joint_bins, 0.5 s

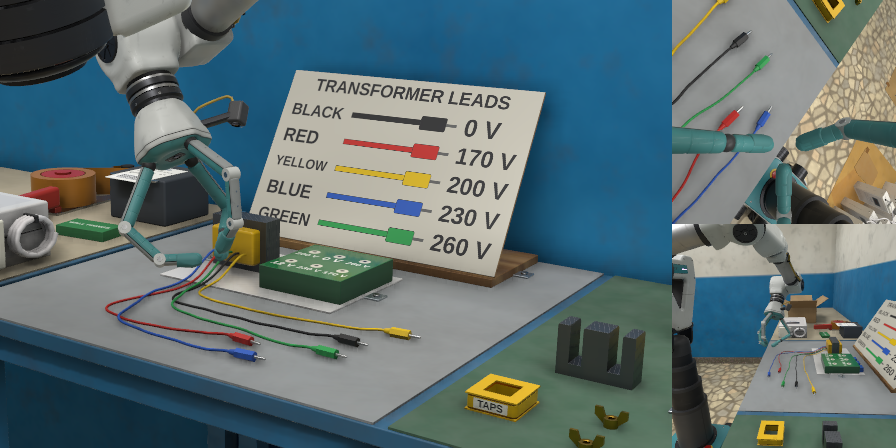R joints 109 0 -122 89 -71 95 59, 411 -28 91, -10 -56 -82, -92 -25 29, 24, tips 0 -17 167, 16 9 167, -16 9 167. Torso joints 339. Camera -420 -819 432, 77 59 -24, 61 -79 2

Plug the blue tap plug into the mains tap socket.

112 111 118 125 103 124 82 31 128 128 130 128 127 130 128 129 130 128
